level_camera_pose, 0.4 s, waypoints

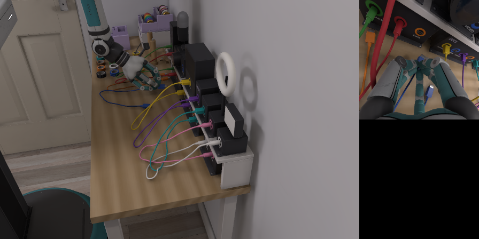R -108 626 1077, 74 67 -3, -24 23 -94, 10, tips 0 -13 145, 11 -4 143, 7 10 144, -6 11 144, -11 -5 144. Base. Camera 682, -1 60 80, 100 2 0
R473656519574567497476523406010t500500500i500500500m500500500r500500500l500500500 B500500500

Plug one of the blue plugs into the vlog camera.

R475649509573567490467523408000t500501499m498498499r501497499l502502499
